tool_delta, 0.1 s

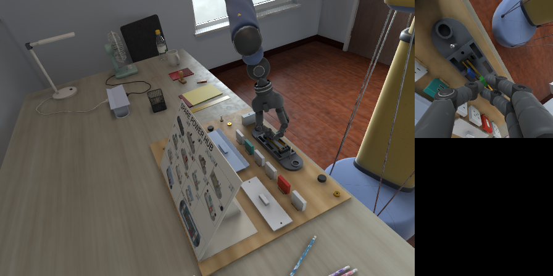R 179 622 707, 22 95 -20, 94 -26 -22, 0, tips 0 -10 176, 15 10 178, -15 2 175. Camera 707, -9 65 76, 99 13 0

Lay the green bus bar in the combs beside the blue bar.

R499498504497499499500t500510496i500485493m500496498
